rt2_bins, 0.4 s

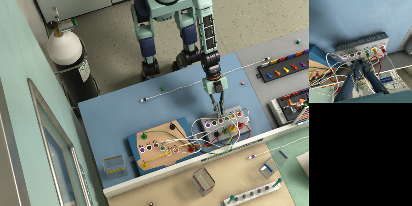R 684 40 946, 64 1 -77, -2 100 -1, 10. Base. Camera 1317 -436 2838, -38 10 -92, 31 95 -2

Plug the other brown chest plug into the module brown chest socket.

0 131 128 127 128 128 128 255 128 128 128
